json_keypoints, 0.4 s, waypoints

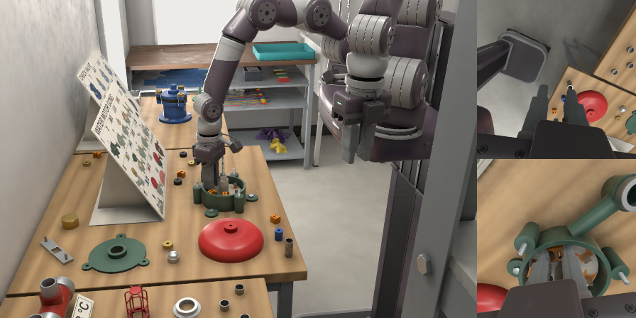R 463 -29 910, 0 0 -100, -50 -87 0, 18. L 205 355 1161, 1 -1 -100, 97 24 1, 23. Base. Camera 520 1151 1545, -10 -90 -43, -99 12 -1
{"right": {"points": [463.4, -29.3, 1030.2, 472.7, -12.4, 910.2, 453.6, -45.4, 910.1]}, "left": {"points": [203.5, 356.1, 1280.6, 225.7, 360.7, 1160.8, 183.8, 350.2, 1160.4]}, "base": [0.0, 0.0, 0.000]}

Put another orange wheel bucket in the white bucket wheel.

{"right": {"points": [461.9, -29.3, 1041.5, 475.9, -6.0, 921.6, 449.4, -52.1, 921.4]}, "left": {"points": [204.2, 356.0, 1280.6, 226.1, 360.3, 1160.7, 184.1, 350.4, 1160.5]}, "base": [-0.9, 0.3, 0.000]}
